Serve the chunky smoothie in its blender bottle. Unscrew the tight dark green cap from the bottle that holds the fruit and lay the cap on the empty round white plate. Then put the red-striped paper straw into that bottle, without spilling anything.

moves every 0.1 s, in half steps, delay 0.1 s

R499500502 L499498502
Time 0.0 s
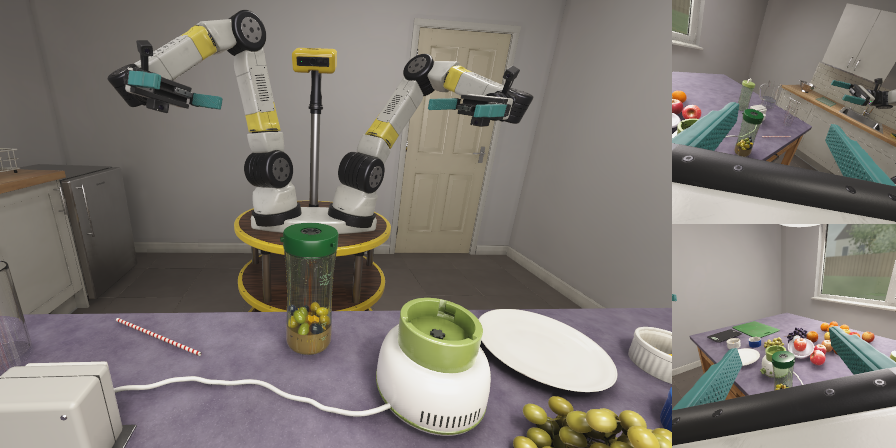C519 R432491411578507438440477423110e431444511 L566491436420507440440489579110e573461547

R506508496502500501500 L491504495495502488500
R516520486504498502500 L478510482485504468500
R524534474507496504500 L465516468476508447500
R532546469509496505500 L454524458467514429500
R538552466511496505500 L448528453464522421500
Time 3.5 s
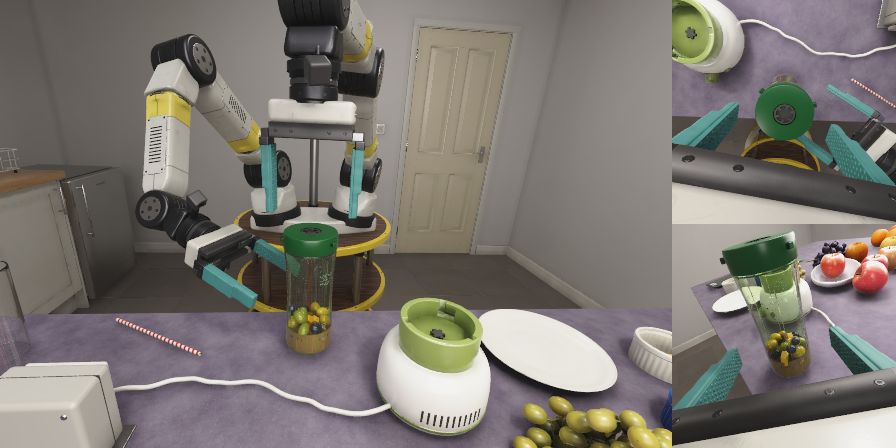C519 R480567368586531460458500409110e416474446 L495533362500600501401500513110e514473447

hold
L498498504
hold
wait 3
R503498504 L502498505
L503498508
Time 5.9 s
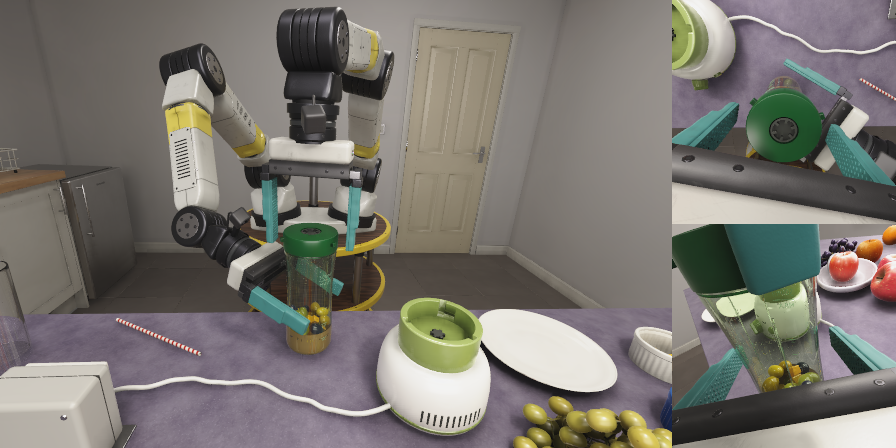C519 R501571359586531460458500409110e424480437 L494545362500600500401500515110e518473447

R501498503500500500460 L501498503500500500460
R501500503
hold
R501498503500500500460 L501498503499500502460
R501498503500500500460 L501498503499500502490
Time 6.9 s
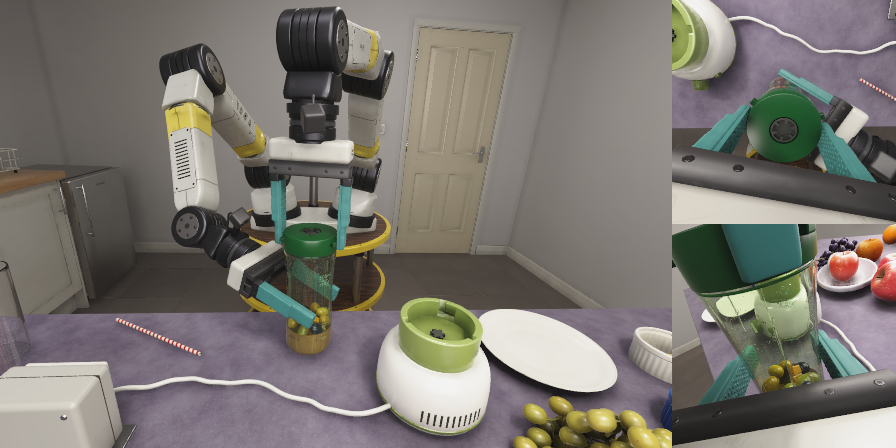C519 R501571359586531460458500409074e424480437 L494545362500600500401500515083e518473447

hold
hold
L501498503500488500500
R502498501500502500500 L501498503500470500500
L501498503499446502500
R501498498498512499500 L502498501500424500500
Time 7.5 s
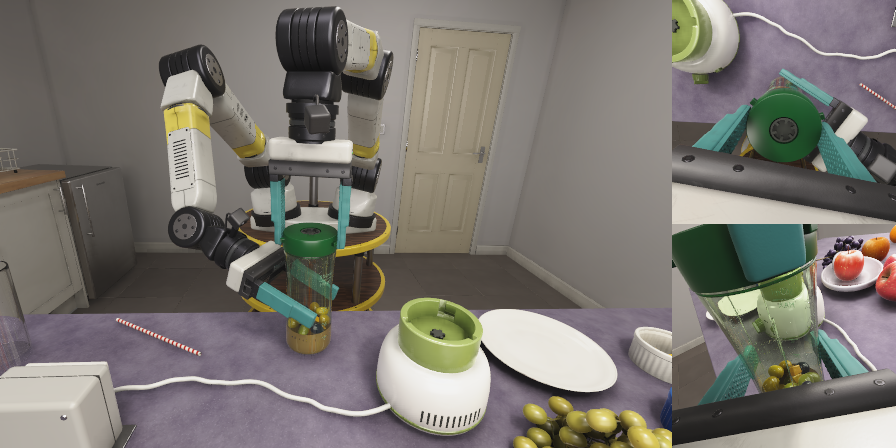C519 R501571359588531463461501408074e424480437 L494545362500600501400500504083e518473447

R499498497498516499500 L502498501500404500500
R499498497499514502500 L501498503498392499500
R500498500500510500500 L500498504500390500500
R499498502500506500500 L501498503500392500500
R502498501500506500500 L501498503500394500500
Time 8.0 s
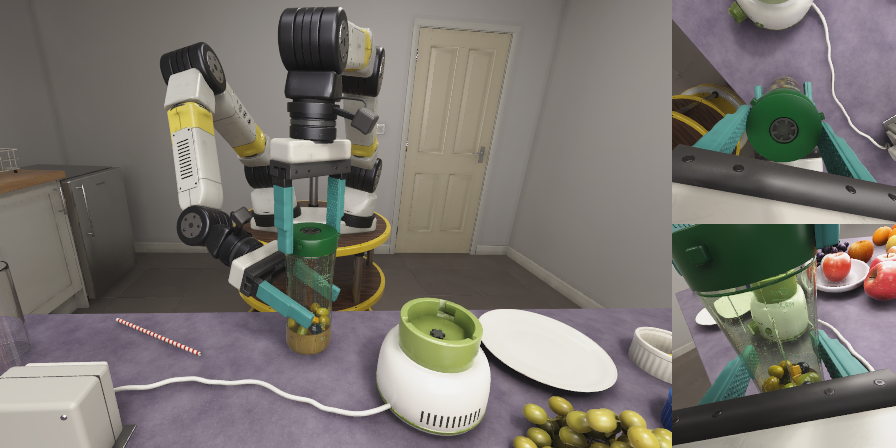C519 R501571358584531456453500412074e424479438 L494545362500600500436500423083e514473448

R502498501500506500500 L501498503500394500500e473506500
R501498503500506500500 L501498503500394500500
R499498502500506500500 L501498503501394498500
R501498503499506502500 L501498503500394500500
R501498503499506502500 L503498504500394500500
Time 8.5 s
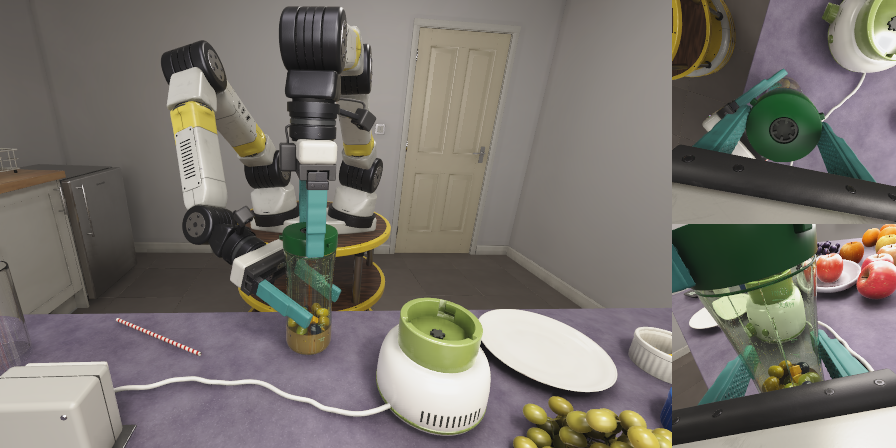C519 R500571358582531452449501414074e424478439 L494545362500600500531500405083e508472449

R501498503499506502500 L501498503501394498500
L501498503501394498500
R499498502497504501500 L501498503500394500500
R499498502497506501500 L501498503500392500500e473514495
R499498502499508502500 L501498503502392501500e471518492
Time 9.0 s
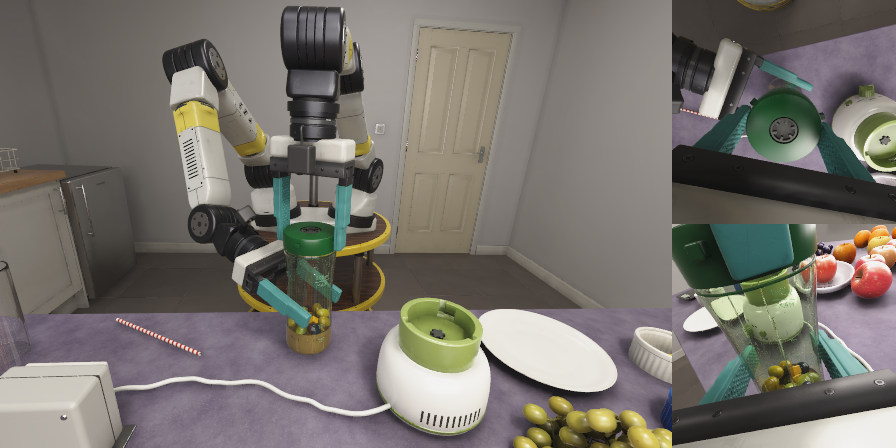C519 R500571358579531447445501417074e425477439 L494545362500600500599500485083e501473450

R499498502499506502500 L501498503502394501500
R499498502498506499500 L501498503500394500500
R500498500498506499500 L501498503500394500500
R500498500499506502500 L501498503500394500500
R499498502499506502500 L501498503500394500500
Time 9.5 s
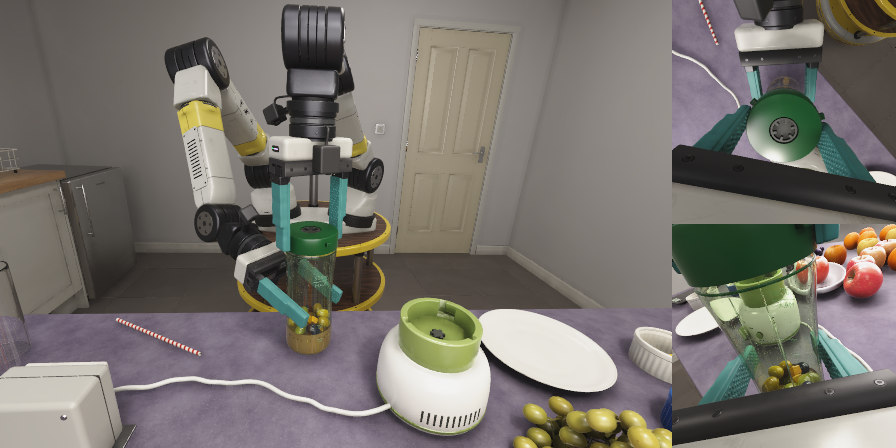C519 R500571357577531444441501419074e426476440 L494544362500600500573500569083e496475451

R499498502499506502500 L501498503500394500500
R501498503499506502500 L503496504500394500500
R501498503500506500500 L503496504500394500500e478520491
R502498501500506500500 L501496503500392500500e478522491
R500498500500506500500 L501496503500392500500e480520490
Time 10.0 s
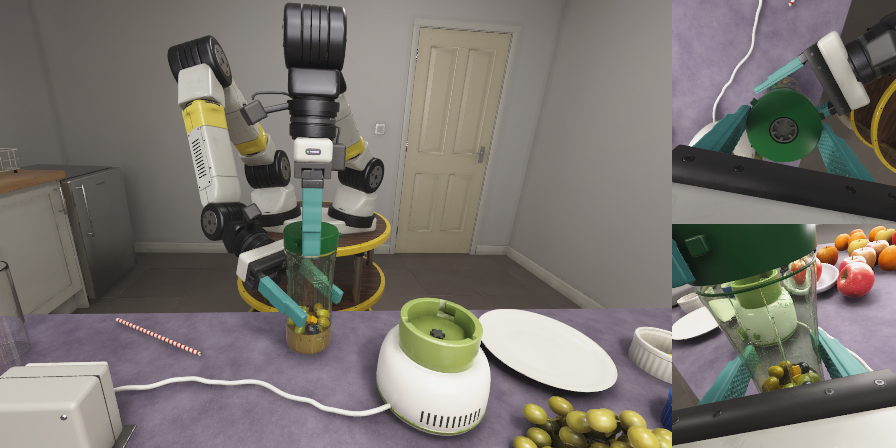C519 R500571357574531440437501423074e427475440 L494544362500600500481500598083e491478450

R500498500499506502500 L501494503499394502500e484518492
R501498503499506502500 L501494503500394500500
R501498503500506500500 L501494503500396500500
L501494503498412499500
R502498501498504499500 L503494504498432499500
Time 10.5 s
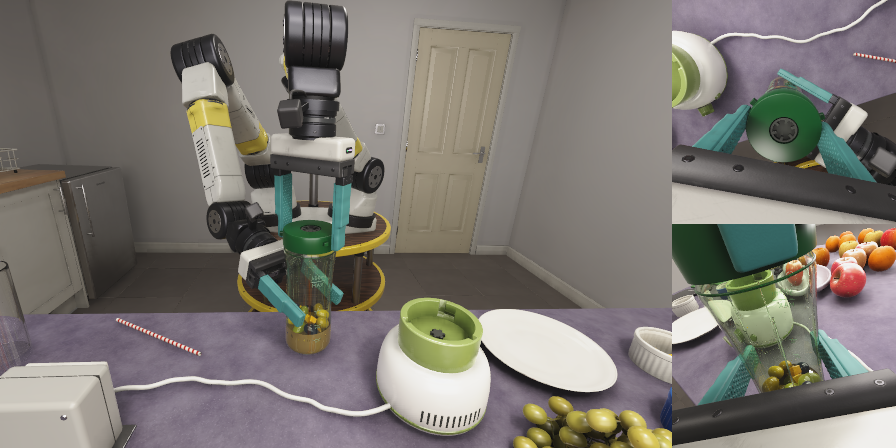C519 R499571357570531436433500426074e429474441 L494544362500600500405500532083e485482450

L503496504500462500500
R504498502
hold
L501500503
L501496503
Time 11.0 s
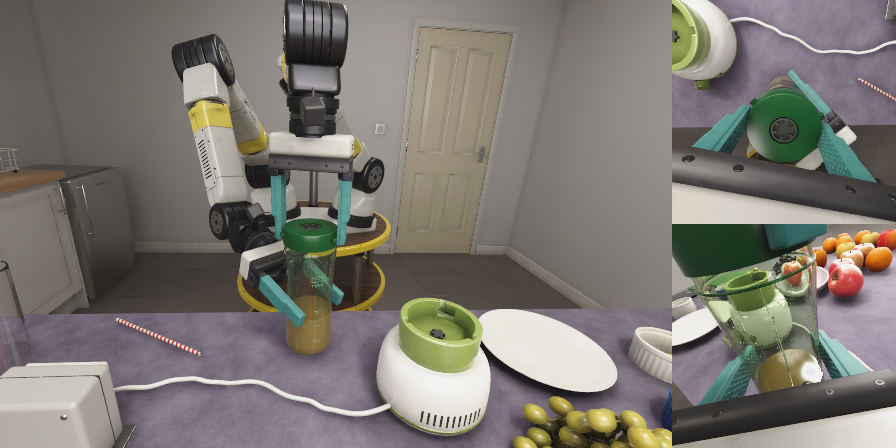C519 R500571357570531435432500427074e429474441 L494543362500600500401500515083e485482449

L501478503
R501498503499500502529 L508458502
L537454503500502500500
R501498503500500500500 L572460501500506500500
L598480501499510502500
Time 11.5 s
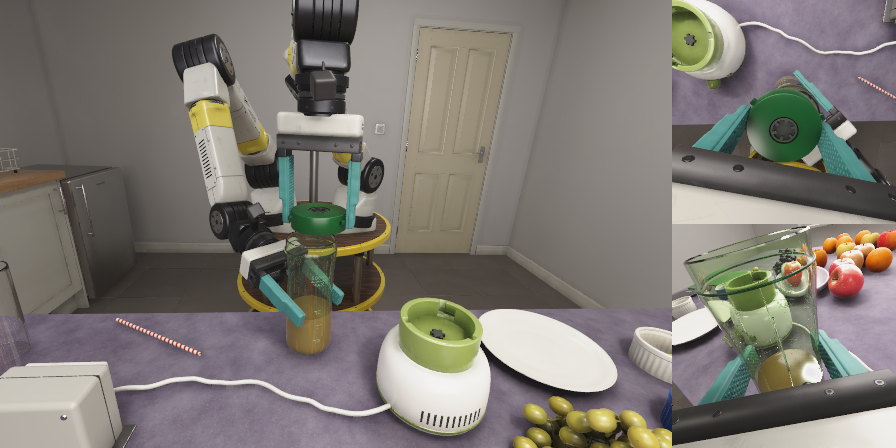C519 R500571357570531435432500427080e429474441 L499536362501600500401500517083e488481449

L614502500499510502500e546498481
R500498504 L622510499500510500500
R493498510501500503500 L620512499501512498500
R478490525507500508500 L622510499498512499500
R461480541515500514500 L622510499498512499500
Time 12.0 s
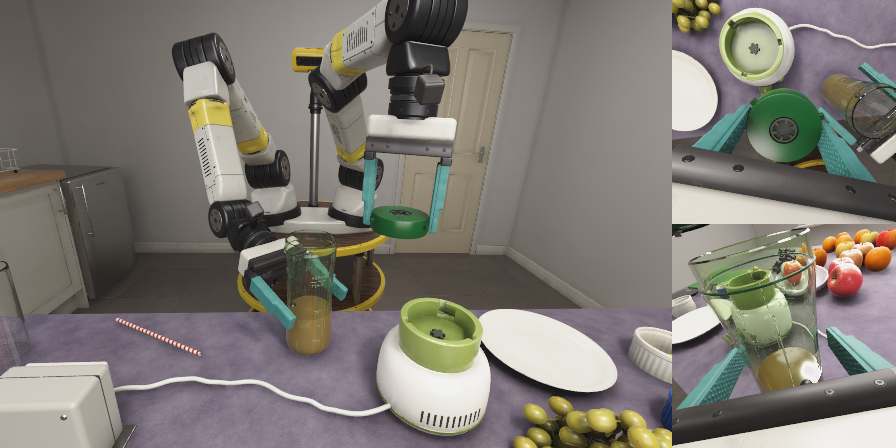C519 R497570359569534436432500427103e428472444 L534537361500600500404500528083e505479444

R440466559524498524500 L621510501500512500500
R423460566527496530488 L617514499500512500500
R410460548522494527500 L610520500498512499500
R401466526516490522473 L604526499498510499500
R394470509512486515500 L598542498500510500500e558538471
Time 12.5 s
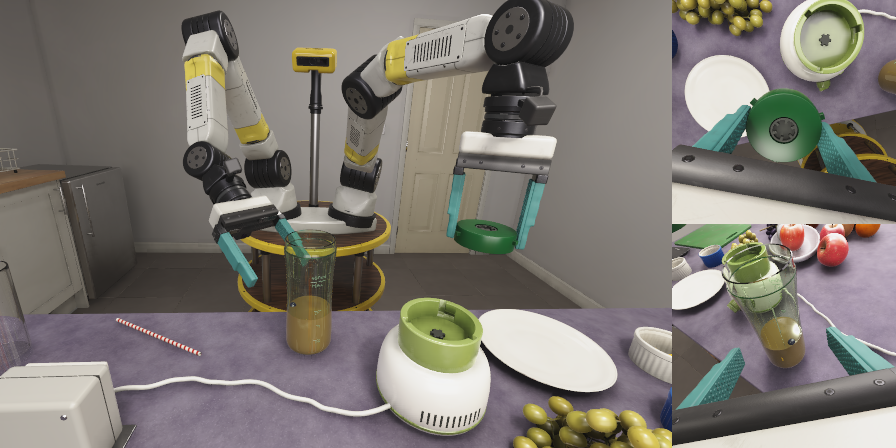C519 R479561371561558446434499425103e425457465 L562541361500600500407500538083e520482439

R387468501510484512465 L595560499500510500500
R381470500510482512500 L583580500498508499500
R381474500510480512484 L569592502498506499500
R382488498508480511500 L554602501498506499500
R382504498506482510495 L545606500498506499500
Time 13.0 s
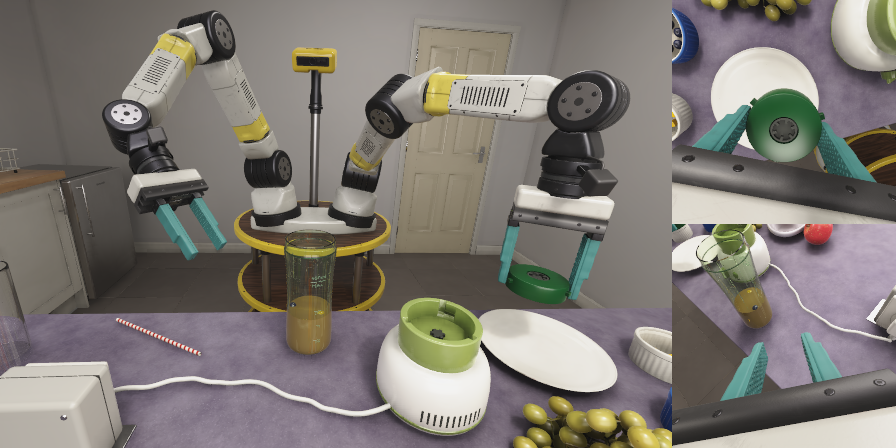C519 R447554370561569462447499415044e420456469 L585562360500600500411500545083e534491433

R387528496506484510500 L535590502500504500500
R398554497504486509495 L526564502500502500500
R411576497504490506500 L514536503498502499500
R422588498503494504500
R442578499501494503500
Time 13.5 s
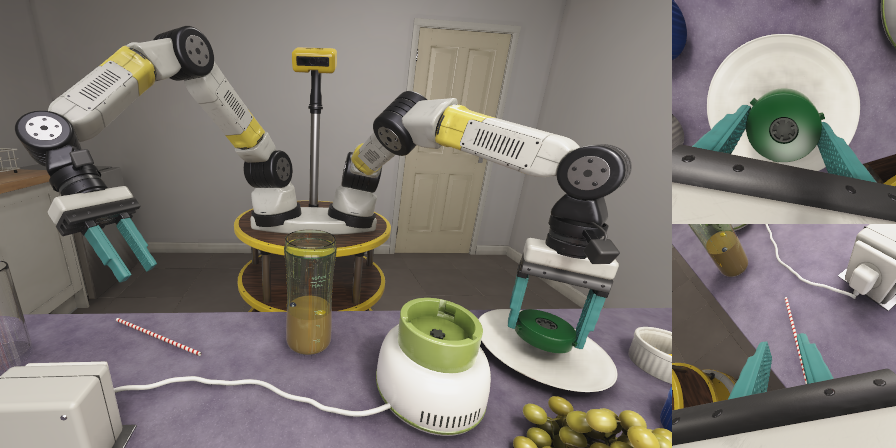C519 R419567369560575473459500409034e410467458 L592581360500600500412500548083e538500429

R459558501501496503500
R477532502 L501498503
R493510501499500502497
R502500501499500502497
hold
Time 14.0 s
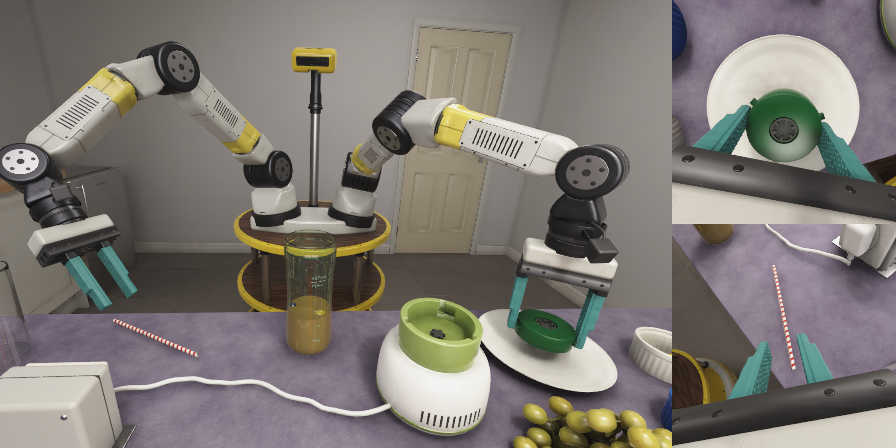C519 R411578368559576475461500408034e404476451 L592581360500600500412500548083e538500429

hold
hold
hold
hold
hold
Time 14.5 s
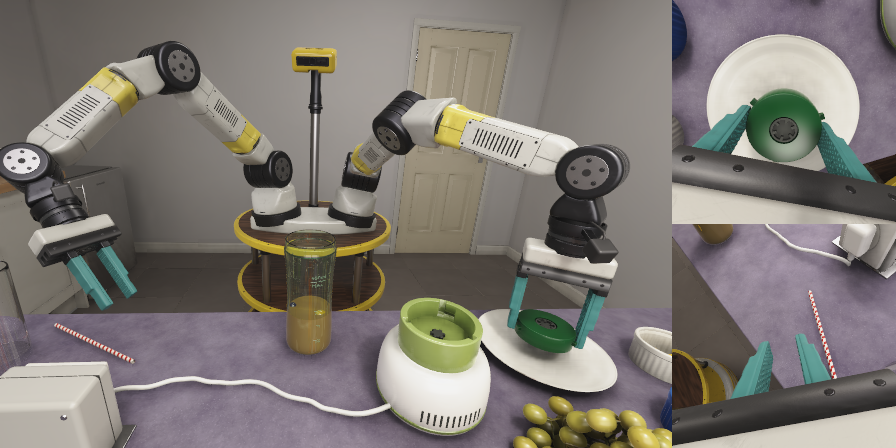C519 R411578368559577475461500408031e404476451 L592581360500600500412500548083e538500429

R499498502
hold
R487500503 L501502503
R468504501 L501510503
R445510497 L503518504
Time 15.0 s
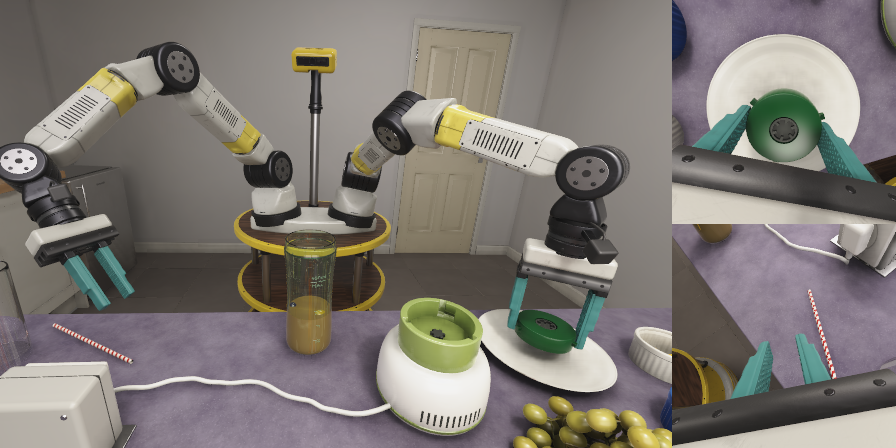C519 R409579368559577475461500408031e404477451 L592581360500600500412500548083e538500429

R429514490500500500497 L503522504e501522489
R426518482 L503520504
R433520472 L501516503
R458524476500502500494 L501508503
R483528489500502500494
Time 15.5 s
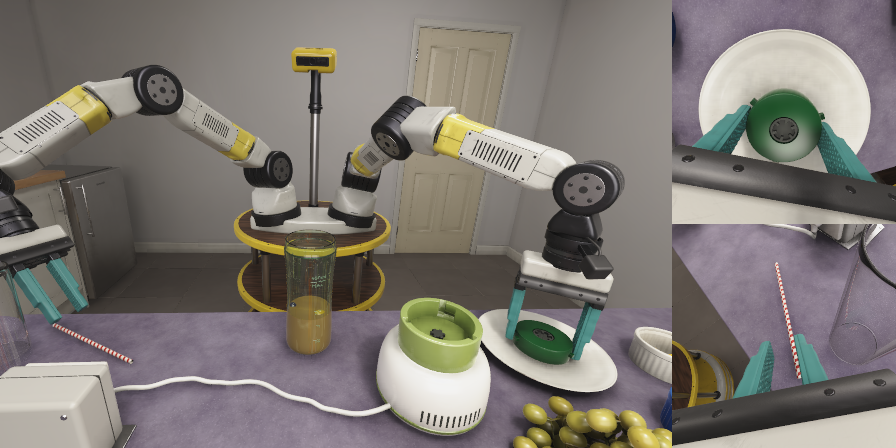C519 R391584363559577475461500408024e396489445 L593587361500600500412500548083e537502428

R496524498
R500514500497500501485 L501500503500500500519
R501506503
hold
R503500504
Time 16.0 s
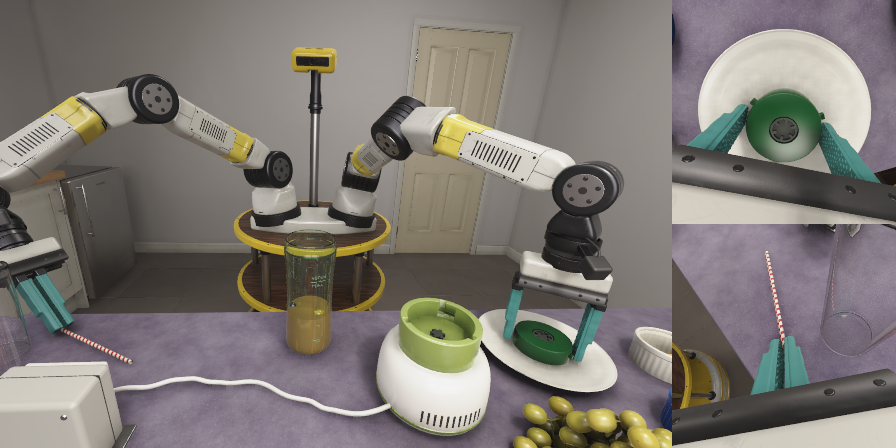C519 R390588362559576474461500408005e394494443 L593587361500600500412500548099e537502428

L501498503
R503480504499498502500 L501482503
R503450504497494501500 L501460503
R501414503494490504500 L500438504492500498500
R502390501491486504500 L500424504481500493500
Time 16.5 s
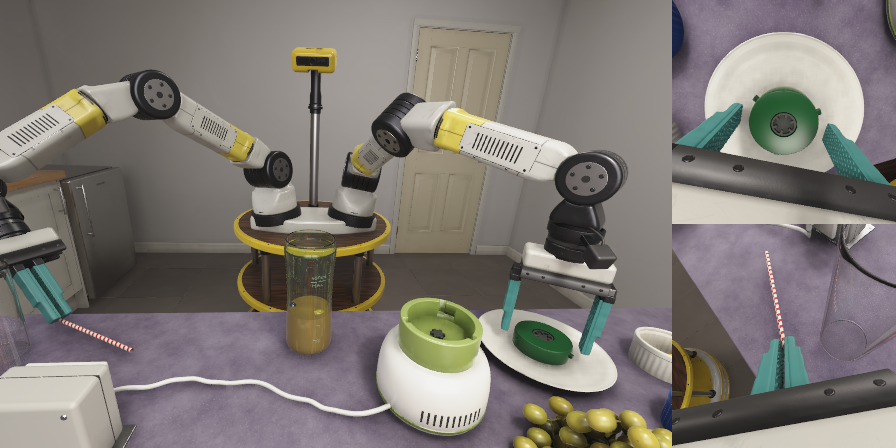C519 R390581362559576475463498407005e394491444 L593581361500600499412501548102e537501429

R508376502489484503500 L499426506474500489500
R514376503487484503500 L499440506471500487500
R530380502483478503500 L499450506469500486500
R546386501477470506500 L501454507469500486500e457440548
R563392501465454511500 L501454507469500486500
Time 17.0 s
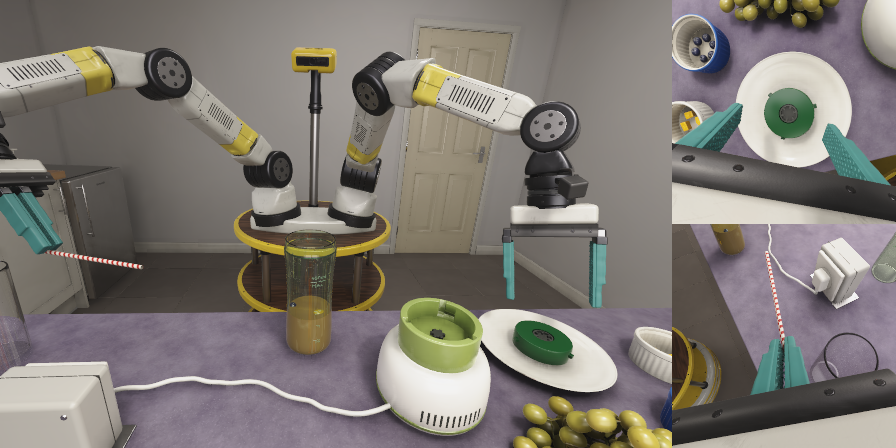C519 R394549362561575475481484403005e399480451 L592564362511596473414523545102e526480441

R576400501453440517500 L501456507469500486500
R589408501447434516500 L499462506474500489500
R596416502448434514500 L499472506481500493500
R598422501448436514500 L500484504488500496500
R603426501445436515500 L501494503
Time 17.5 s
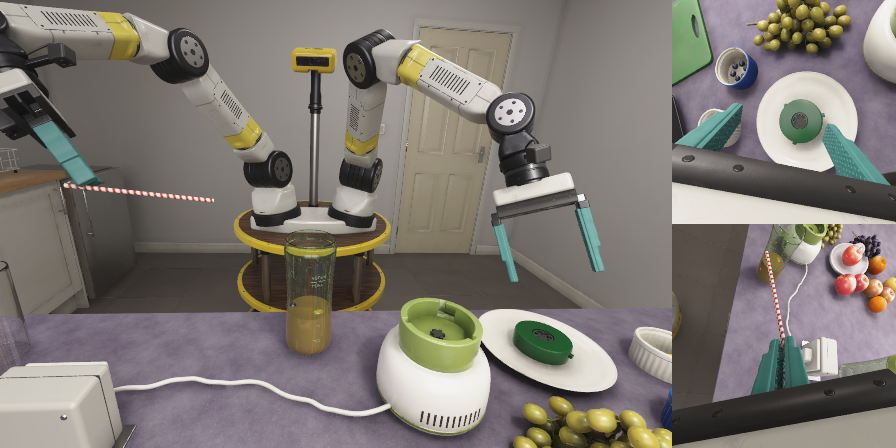C519 R417524362564573477537444426005e407469458 L592554363521585452417541538102e521466455

R605430502443436515500
R606434500441434515500
R607442501439432514500
R606448503436430515500
R605454502434430515500
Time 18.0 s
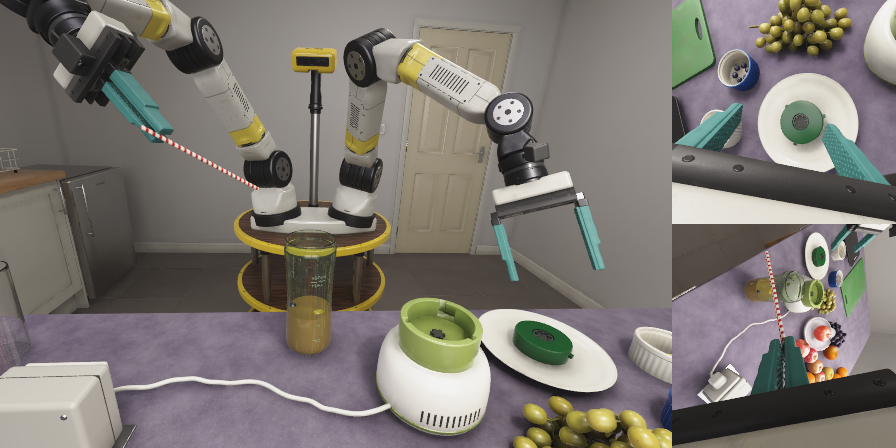C519 R446506362569570479571430500005e415462463 L592554363521585451417542537102e521465456

R606460500432430514500
R606466500433430513500
R603470501433432513500
R603478501433436513500
R606488503438442511500
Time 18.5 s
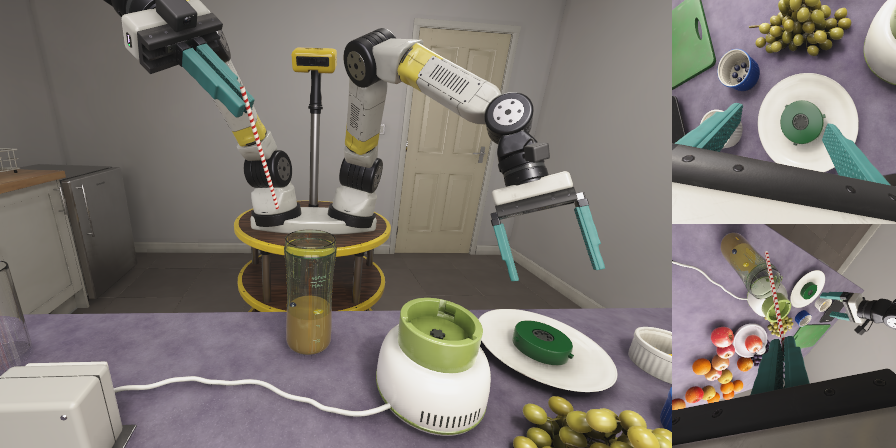C519 R474497362573566482551466579005e420460462 L592554363521585451417542537102e521465456

R593500503449452508500
R571506503463466506500
R539506502479482502500
R514502503
hold
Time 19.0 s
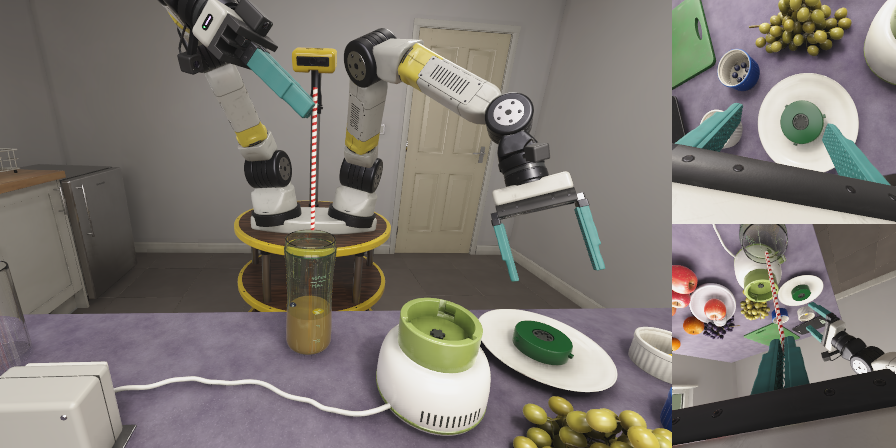C519 R493497362575564484521500598005e424461459 L592554363521585451417542537102e521465456

R498498504500500500500
hold
hold
L499498502
R496500503 L497498501
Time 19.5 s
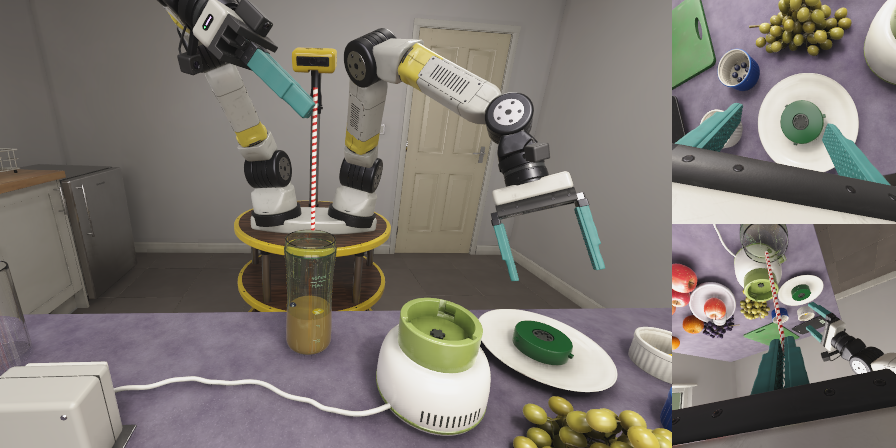C519 R493497362575564484521500598005e424460460 L592554363521585451417542537102e521465456

hold
hold
R501498503
hold
R501506503
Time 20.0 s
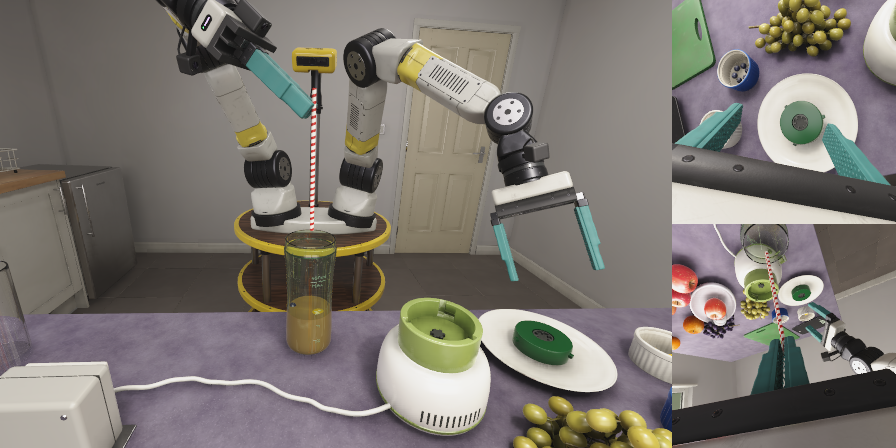C519 R493497362575564483522500598005e424460460 L591554363521585451417542537102e521465456

R499528502
R499552502
R498576504
R500594504
R500600504
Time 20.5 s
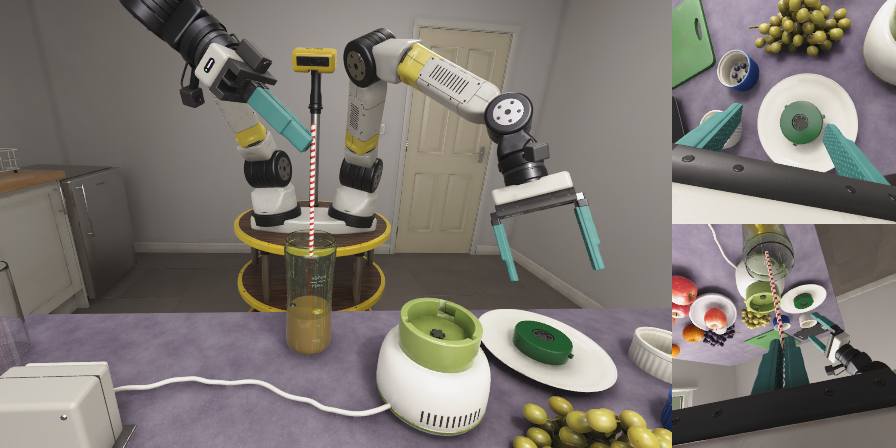C519 R493511362575564484521500598005e422461459 L592554363521585451417542537102e521465456

R501594503
R501576503
R499558502
R500544504
R500534504
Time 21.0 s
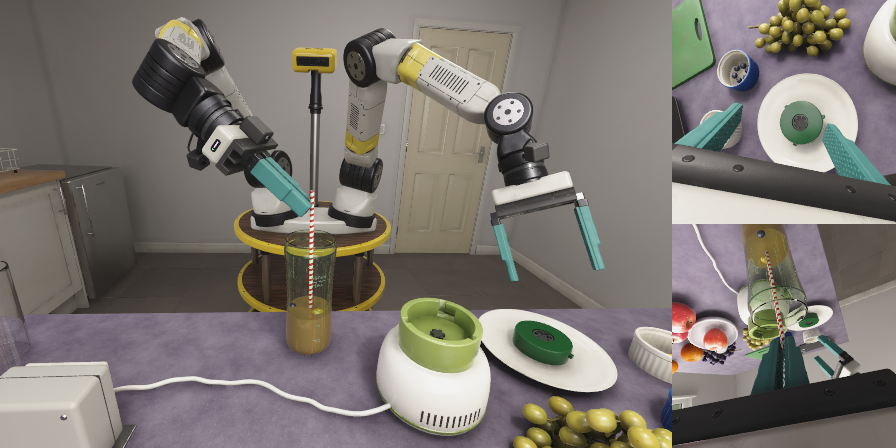C519 R493533362575564484521500598005e418465455 L591554363521585451417542537102e521465456

R501526503
R499518502
R499508502
hold
hold
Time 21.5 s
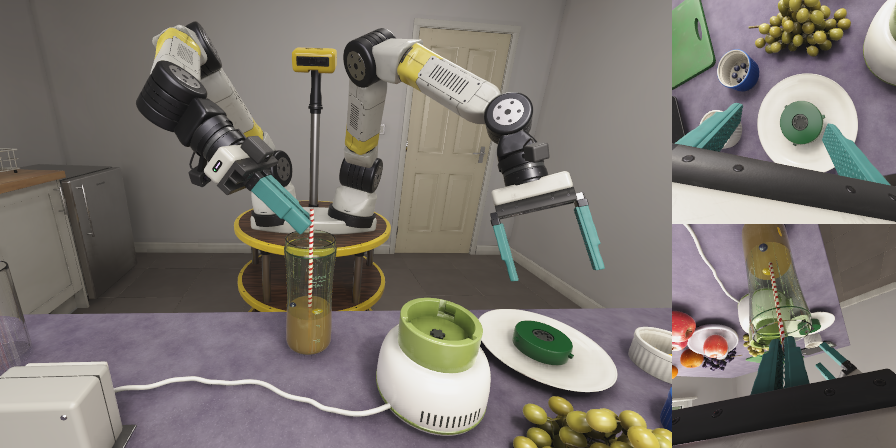C519 R493538362575564483521500598005e417467454 L591554363521585451417542537102e521465456

hold
hold
hold
hold
R499498502500500500515
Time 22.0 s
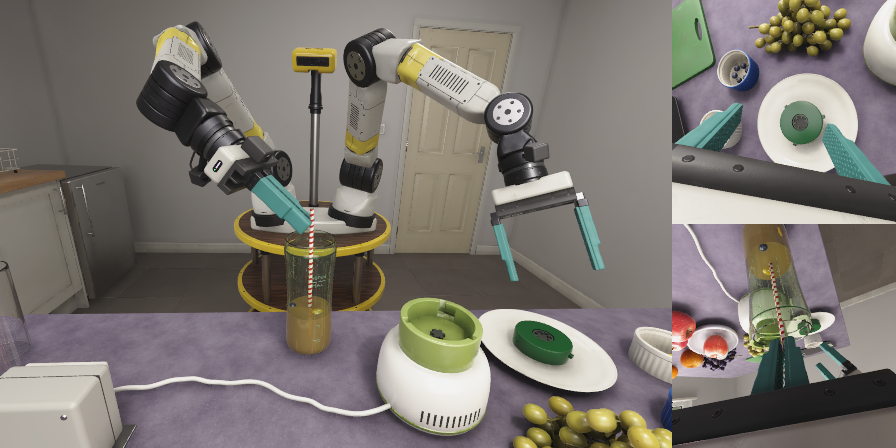C519 R493538362575564483522500598005e417467454 L591554363521585451417542537102e521465456

hold
R501500503
hold
hold
hold
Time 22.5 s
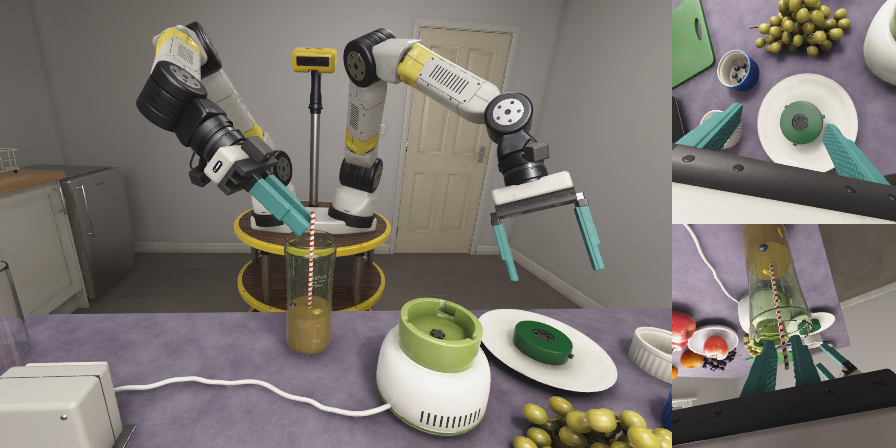C519 R493538362575564484522500598020e417467454 L591554363521585451417542537102e521465456

R495494504
R483480507
R471464512500500500510
R460446520
R454432533500500500521
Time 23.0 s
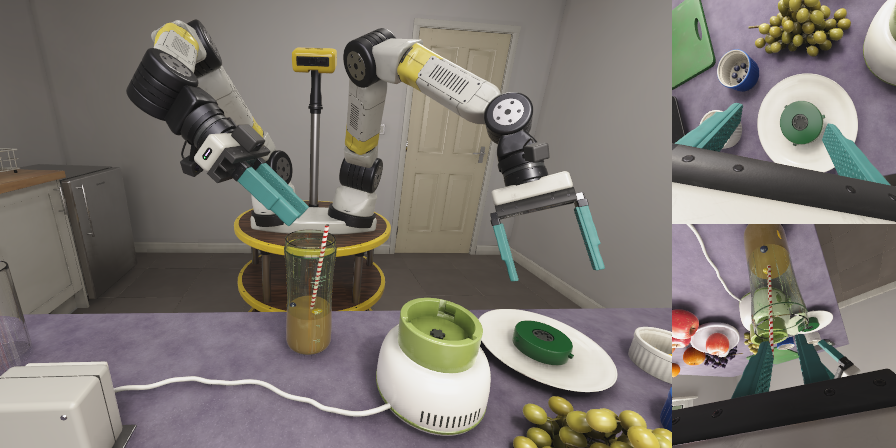C519 R489533363575564484522500598030e416465456 L591554363521585451417542537102e521465456

R455426549
R464430558500500500509
R476446551
R486464536
R494484517
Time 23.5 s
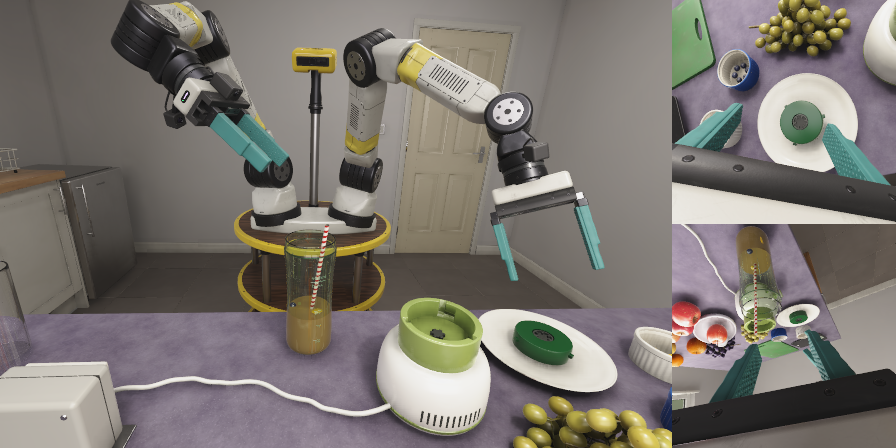C519 R479516375575564483522500598060e417456472 L592554363521585451417542537102e521465456

hold
hold
R501498503
hold
hold
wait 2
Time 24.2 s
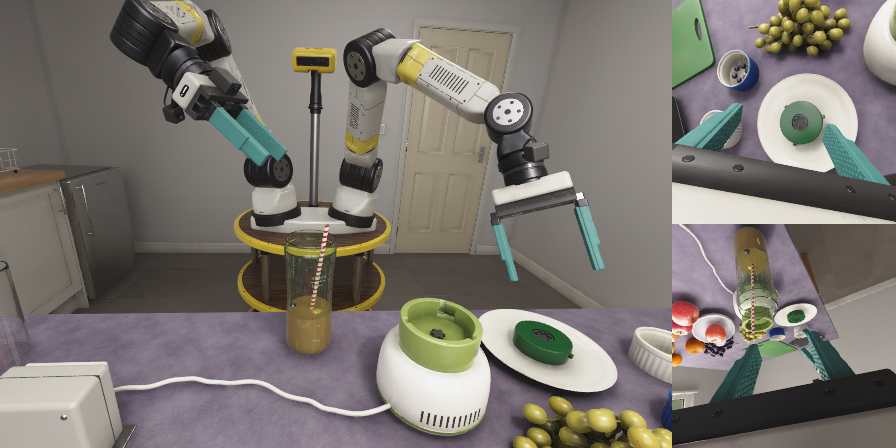C519 R478515376575564483522500598060e417455474 L591554363521585451417542537102e521465456

hold
hold
hold
hold
hold
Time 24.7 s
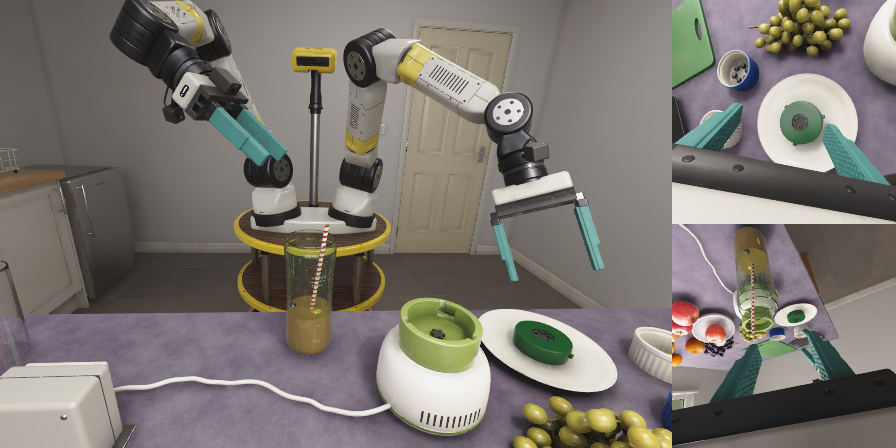C519 R478515376575564483522500598060e417455474 L591554363521585451417542537102e521465456

hold
hold
hold
hold
hold
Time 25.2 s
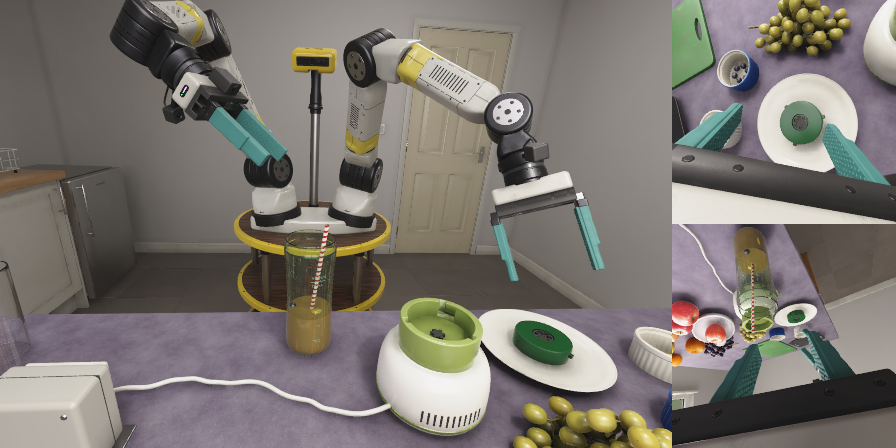C519 R478515376575564483522500598060e417455474 L591554363521585451417542537102e521465456

done
